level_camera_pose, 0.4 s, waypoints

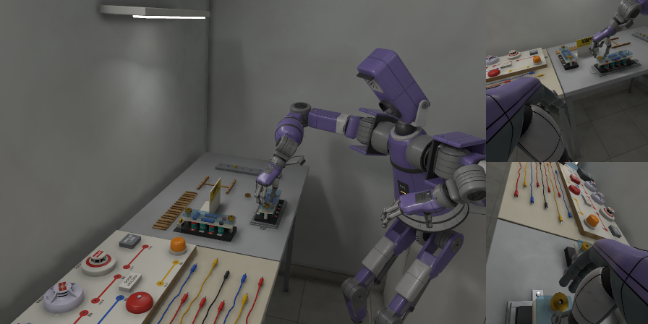R 125 664 1386, -1 100 -1, -71 -2 -71, 34, tips 15 23 124, 24 71 125, 6 71 125, -10 40 66. L 486 520 999, 10 91 41, 97 0 -25, 96, tips 15 12 123, 21 -106 124, 4 -106 125, -13 -107 122. Base. Camera 1582, 2 35 94, 100 -5 0
R531666596499600499429498429034t500500500i500500500m500500500r500500500 L622630500510591541597500475096t500500500i500500500m500500500r500500500 B500500500

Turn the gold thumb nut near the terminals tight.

R531669596498600499429498430033 L622630500510591540597500476096
